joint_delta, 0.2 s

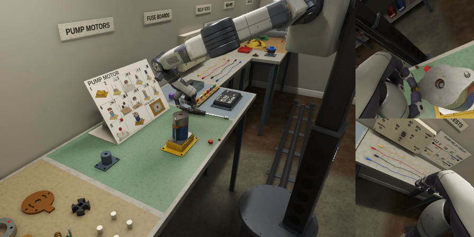R joints -46 65 92 129 93 -99 14, 305 -470 496, 0 0 -100, 100 0 0, 96, tips 15 -12 123, 21 106 124, 4 106 125, -13 107 122, -28 104 102. L joints 43 74 -68 85 -78 95 35, 340 474 146, 0 0 -100, 88 47 0, 0, tips 18 -35 106, 19 -55 108, 6 -45 63, -10 -42 56, -22 -42 51. Torso joints 900. Camera -264 1165 608, 60 -64 -48, -73 -69 0

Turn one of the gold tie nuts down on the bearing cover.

R500501501501500499502500 L516483483544399552382499t501486492i503515490m500500500r500501501l500500500
